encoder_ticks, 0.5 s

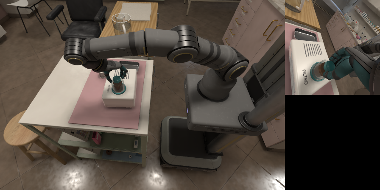R joints -25 54 -27 48 1 113 145, 507 51 167, 0 -1 -100, -79 -61 1, 39, tips 13 13 104, 20 65 105, 6 66 105. Torso joints 497. Base. Camera 346 464 619, 7 -59 -80, -99 -10 -1
1759,2663,1742,2594,2057,3332,3698,39,13,13,104,20,65,105,6,66,105,497,0,0,2048

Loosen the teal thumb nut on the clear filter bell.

1752,2652,1743,2611,2048,3319,3679,23,13,23,104,20,58,105,6,56,105,497,0,0,2048
